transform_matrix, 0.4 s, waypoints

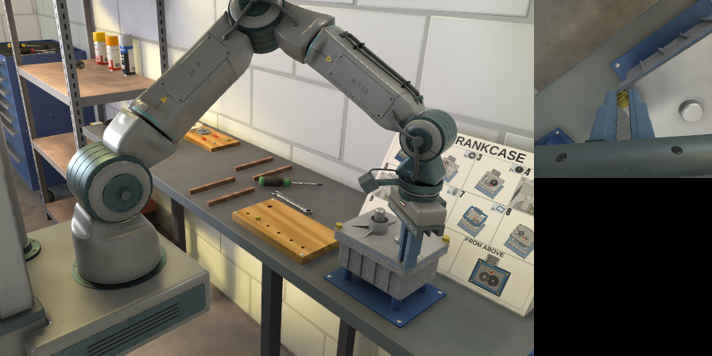R 423 -359 139, 0 0 -100, 54 84 0, 11. Base. Camera -214 -694 582, 61 68 -40, 75 -66 2
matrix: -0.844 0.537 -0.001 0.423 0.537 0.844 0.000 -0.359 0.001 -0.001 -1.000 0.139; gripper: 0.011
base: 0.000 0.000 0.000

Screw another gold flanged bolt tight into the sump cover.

matrix: -0.839 0.544 0.007 0.424 0.544 0.839 0.001 -0.360 -0.006 0.005 -1.000 0.138; gripper: 0.027
